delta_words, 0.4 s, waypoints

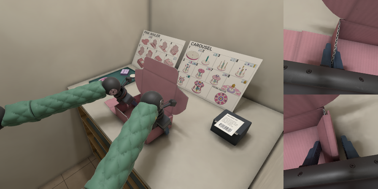R 82 568 509, 26 94 22, 63 0 -78, 50. L -56 564 696, 47 81 35, 61 -1 -79, 2. Base. Camera 589, -2 58 81, 100 3 0

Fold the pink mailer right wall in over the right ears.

R right 2 up 2 near 2 ccw 1 close 41 L down 1 away 2 tipaway 1 close 2 B500500500
